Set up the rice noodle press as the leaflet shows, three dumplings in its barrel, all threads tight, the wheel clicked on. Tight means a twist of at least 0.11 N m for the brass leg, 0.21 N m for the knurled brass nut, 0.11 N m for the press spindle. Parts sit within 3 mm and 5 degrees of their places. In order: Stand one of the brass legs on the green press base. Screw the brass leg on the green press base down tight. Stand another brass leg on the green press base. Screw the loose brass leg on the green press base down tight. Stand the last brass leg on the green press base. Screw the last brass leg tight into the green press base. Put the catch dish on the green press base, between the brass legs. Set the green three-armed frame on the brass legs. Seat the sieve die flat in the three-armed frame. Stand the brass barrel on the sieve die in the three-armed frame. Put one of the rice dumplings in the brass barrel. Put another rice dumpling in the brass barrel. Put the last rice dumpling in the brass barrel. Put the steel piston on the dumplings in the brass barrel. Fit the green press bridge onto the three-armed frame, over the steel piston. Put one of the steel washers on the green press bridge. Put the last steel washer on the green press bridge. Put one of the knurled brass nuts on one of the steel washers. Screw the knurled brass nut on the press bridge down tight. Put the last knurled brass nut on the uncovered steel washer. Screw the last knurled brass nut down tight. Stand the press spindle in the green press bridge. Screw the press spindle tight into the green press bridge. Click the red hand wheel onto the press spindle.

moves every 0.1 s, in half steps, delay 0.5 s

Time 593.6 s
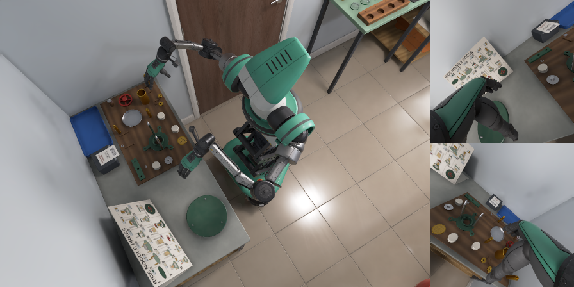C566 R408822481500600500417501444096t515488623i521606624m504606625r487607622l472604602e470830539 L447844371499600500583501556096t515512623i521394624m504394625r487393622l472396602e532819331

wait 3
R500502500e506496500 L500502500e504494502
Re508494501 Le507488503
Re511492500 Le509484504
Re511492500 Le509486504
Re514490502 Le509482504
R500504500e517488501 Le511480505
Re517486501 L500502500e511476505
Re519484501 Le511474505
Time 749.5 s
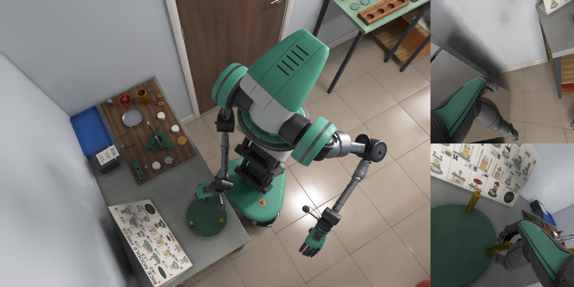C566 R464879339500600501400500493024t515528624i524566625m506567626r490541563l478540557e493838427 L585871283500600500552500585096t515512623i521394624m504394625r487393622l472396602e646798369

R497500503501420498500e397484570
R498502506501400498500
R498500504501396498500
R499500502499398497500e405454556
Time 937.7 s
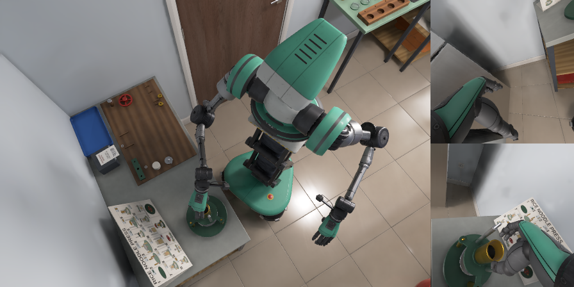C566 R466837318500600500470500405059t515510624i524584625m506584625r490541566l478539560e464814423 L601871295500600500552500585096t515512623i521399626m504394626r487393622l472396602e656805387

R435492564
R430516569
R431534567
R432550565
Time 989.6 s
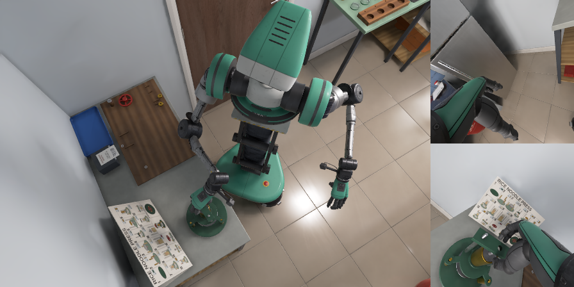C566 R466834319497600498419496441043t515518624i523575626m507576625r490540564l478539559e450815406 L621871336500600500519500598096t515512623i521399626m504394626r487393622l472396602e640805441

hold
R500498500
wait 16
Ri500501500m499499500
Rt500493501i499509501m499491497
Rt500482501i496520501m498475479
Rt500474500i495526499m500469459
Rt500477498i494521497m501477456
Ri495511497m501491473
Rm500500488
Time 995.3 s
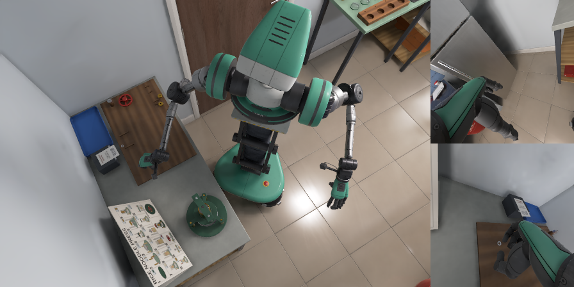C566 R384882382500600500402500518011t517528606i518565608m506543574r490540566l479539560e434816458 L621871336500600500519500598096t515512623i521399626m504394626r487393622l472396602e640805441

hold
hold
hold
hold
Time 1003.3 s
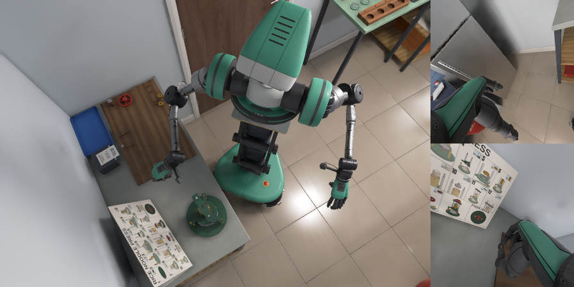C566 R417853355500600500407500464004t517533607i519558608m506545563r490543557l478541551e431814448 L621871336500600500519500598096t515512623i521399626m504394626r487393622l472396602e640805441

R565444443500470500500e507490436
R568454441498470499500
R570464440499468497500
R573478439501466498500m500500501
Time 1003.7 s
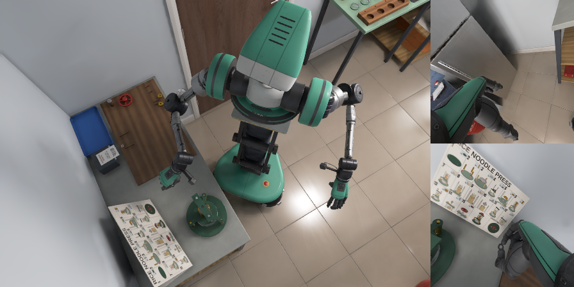C566 R431839343500600500417500444003t517533607i518558608m506544565r490542558l478541553e432814436 L621871336500600500519500598096t515512623i521399626m504394626r487393622l472396602e640805441

R574488436500466500500t501504498
R574498436498466499500i501496498m500500499
R574504437498466499500t501505498r499501499l500501499
R563510446498470499500t501505497m500501497r499501498l500501498
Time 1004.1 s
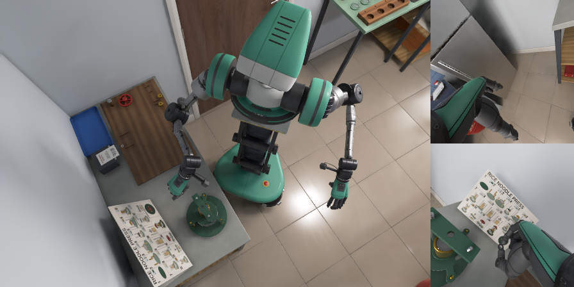C566 R446828331500600500432500426003t517533607i518558608m506544567r490541560l479540554e435813421 L621871336500600500519500598096t515512623i521399626m504394626r487393622l472396602e640805441

R551514456498476499500t501506497i501495497r500501497
R535514469498484499500m500501498l500501498
R522512483498490499500m500500498r500501498
R509508493
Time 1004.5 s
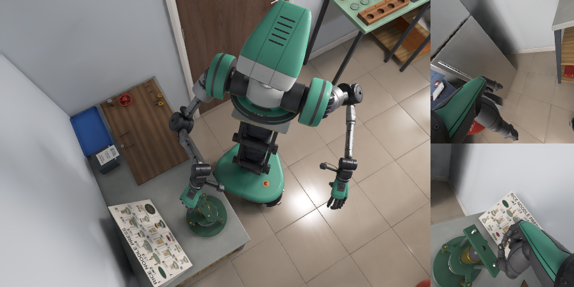C566 R462826317500600501454500411003t517533607i518558608m506544567r490541560l479540554e442811409 L621871336500600500519500598096t515512623i521399626m504394626r487393622l472396602e640805441

R501504498t501503498i500497498m500499500
Rt501503499i500497499m500500502r500499502l501499501
Rm500500503l501499502
Rm500500503r500499503
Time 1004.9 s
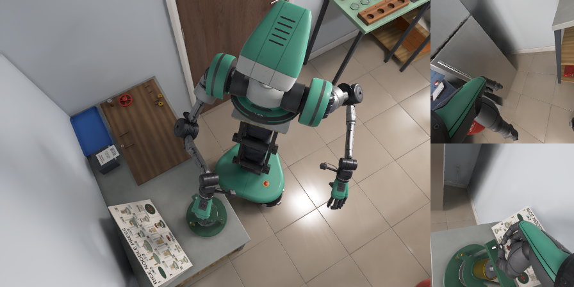C566 R472828308499600500469500405004t517533607i519559608m506545564r490543557l478542552e447811404 L621871336500600500519500598096t515512623i521399626m504394626r487393622l472396602e640805441

R500500500l500499502
hold
hold
hold
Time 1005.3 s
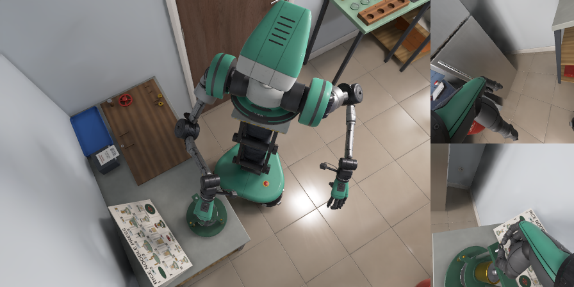C566 R473829308500600500470500405003t518533607i518559608m506544564r490543557l478541552e447811404 L621871336500600500519500598096t515512623i521399626m504394626r487393622l472396602e640805441

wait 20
R499502502
R496506505
R496508505
R496508505
hold
hold
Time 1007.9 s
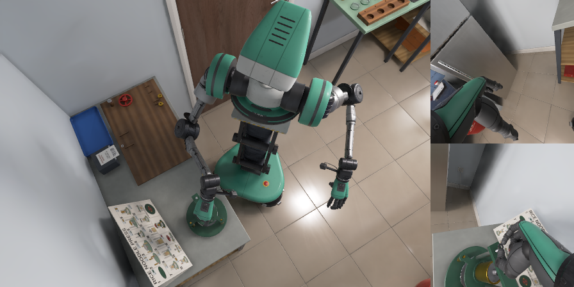C566 R473829308500600500470500405003t518533607i518559608m506544566r490542559l478540554e447811404 L621871336500600500519500598096t515512623i521399626m504394626r487393622l472396602e640805441

hold
hold
hold
hold
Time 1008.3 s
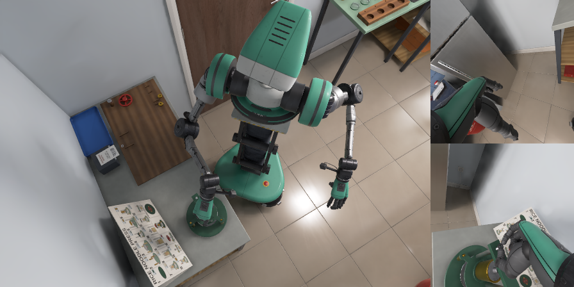C566 R472831308500600500470500405003t518533607i518559608m506544566r490542559l478540554e446812406 L621871336500600500519500598096t515512623i521399626m504394626r487393622l472396602e640805441

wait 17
Rt500502499i501497498m500500501r500499501
hold
hold
hold
hold
R496502498
R494504498
R494504498
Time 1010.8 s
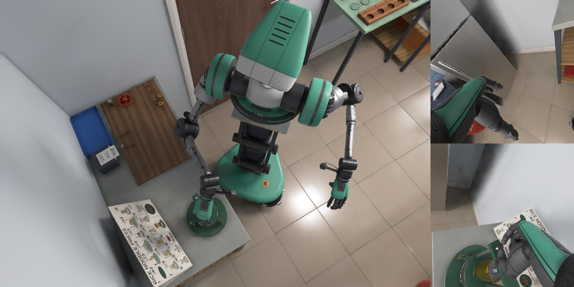C566 R472831308500600500470500405003t518533607i519558608m506544567r490541560l478540554e446812406 L621871336500600500519500598096t515512623i521399626m504394626r487393622l472396602e640805441

hold
Re494494500
R500502500
R502502501
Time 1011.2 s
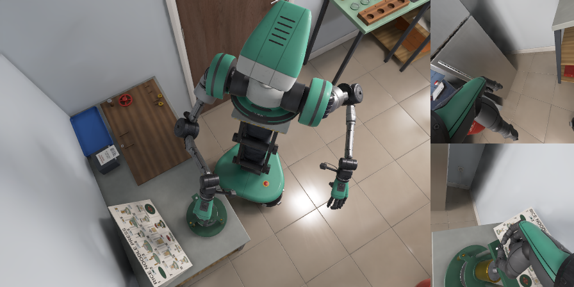C566 R472831308500600500470500405003t518533607i519558608m506544567r490541560l478540554e446812406 L621871336500600500519500598096t515512623i521399626m504394626r487393622l472396602e640805441

hold
R499500502
hold
R497500501
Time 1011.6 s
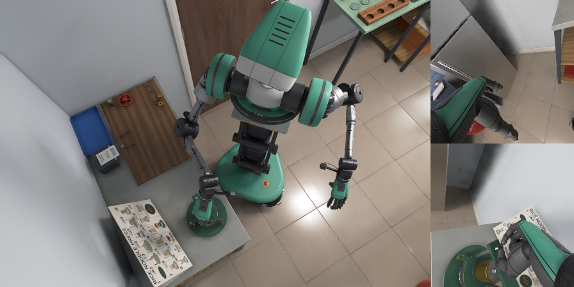C566 R471832308500600500470500405003t518533607i519558608m506544567r490541560l478540554e446811406 L621871336500600500519500598096t515512623i521399626m504394626r487393622l472396602e640805441

R496502498
R499502497
R503502499
hold
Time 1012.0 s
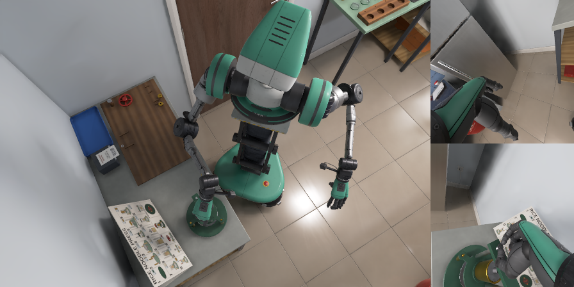C566 R471832308500600500470500405003t518533607i519558608m506544567r490541560l478540554e445812406 L621871336500600500519500598096t515512623i521399626m504394626r487393622l472396602e640805441

R502502501
hold
hold
hold
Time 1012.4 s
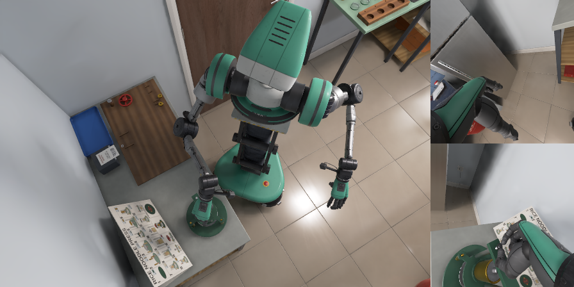C566 R471832308500600500470500405003t517533607i519558607m506544567r490541560l478540554e446812406 L621871336500600500519500598096t515512623i521399626m504394626r487393622l472396602e640805441

R500502500
R500504500
R500506500t500501500i500499500
Rt500499500i500501500
R500502500t500498500i500502500
Rt500497500i500503500
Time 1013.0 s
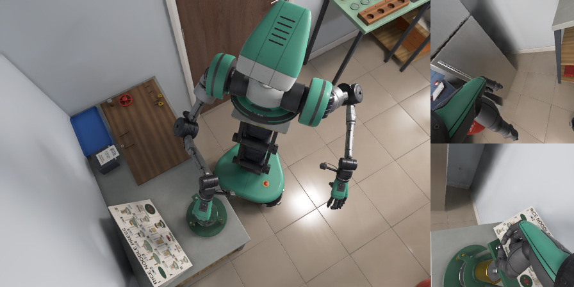C566 R471833308500600500470500405003t517533607i519558607m506544567r490541560l478540554e446812406 L621871336500600500519500598096t515512623i521399626m504394626r487393622l472396602e640805441

Rt500497500i499505500m500500503r500500502l500500502
Rm500499505l500499504
Ri499503500m500499505
Rm500500504r500500502l501499503
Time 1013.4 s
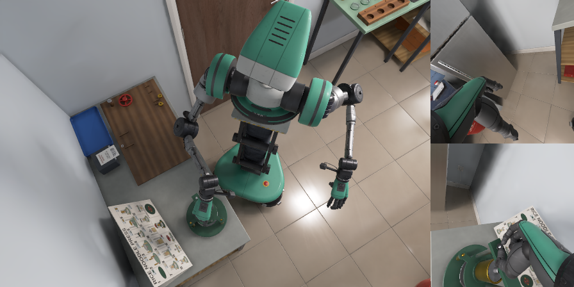C566 R471834308500600500470500405004t517533607i519558608m506544567r490541560l478540554e446812406 L621871336500600500519500598096t515512623i521399626m504394626r487393622l472396602e640805441

Rr500500502l501500502
Rr500500502
Rr500500502
hold
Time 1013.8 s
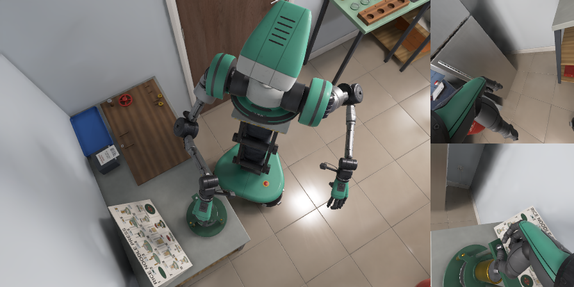C566 R471834308500600500470500405009t517529607i518563608m506543571r490541562l478539557e446812407 L621871336500600500519500598096t515512623i521399626m504394626r487393622l472396602e640805441

hold
Rr500499501
hold
hold
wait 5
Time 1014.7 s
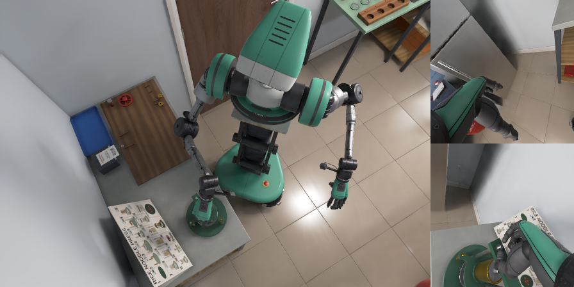C566 R471834308500600500470500405010t517529607i518564608m506544574r490540566l479539559e446812407 L621871336500600500519500598096t515512623i521399626m504394626r487393622l472396602e640805441

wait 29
R500488500t500499500i500502500
R497478503
R487470510500504500500
R473470519500512500500
R454472533500518500500
R440478546500524500500
R425488555500530500500
R416498562502534501500
